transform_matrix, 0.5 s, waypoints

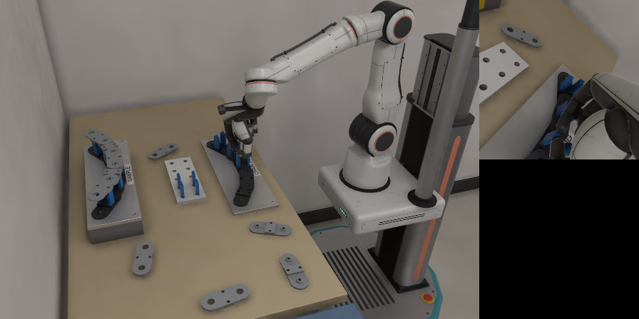R 494 -33 60, -4 15 -99, 17 -97 -15, 4, tips 24 48 155, 26 83 156, 9 64 89, -15 61 80, -31 59 73. Base. Camera 809 1116 828, -22 -81 -55, -96 27 0
matrix: 0.985 0.171 -0.037 0.494 0.174 -0.973 0.149 -0.033 -0.010 -0.153 -0.988 0.060; gripper: 0.004; thumb: 0.024 0.048 0.155; index: 0.026 0.083 0.156; middle: 0.009 0.064 0.089; ring: -0.015 0.061 0.080; little: -0.031 0.059 0.073
base: 0.000 0.000 0.000

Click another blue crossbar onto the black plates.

matrix: 0.986 0.162 -0.035 0.493 0.165 -0.975 0.149 -0.032 -0.010 -0.153 -0.988 0.053; gripper: 0.000; thumb: 0.026 0.058 0.151; index: 0.027 0.074 0.152; ring: -0.014 0.061 0.080; little: -0.031 0.059 0.072
